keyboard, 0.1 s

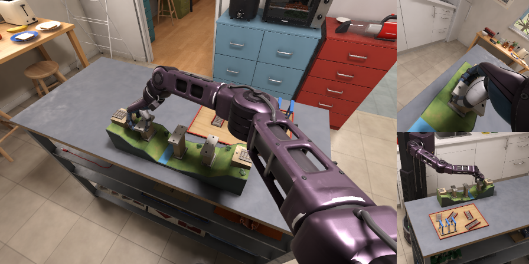R -192 471 424, -5 97 -23, -97 0 24, 29, tips 13 18 104, 20 61 105, 5 59 105, -9 36 47, -18 35 43. Base. Head -12 49. Camera 603, 0 76 65, 100 0 0

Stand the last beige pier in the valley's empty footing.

> f2 x15
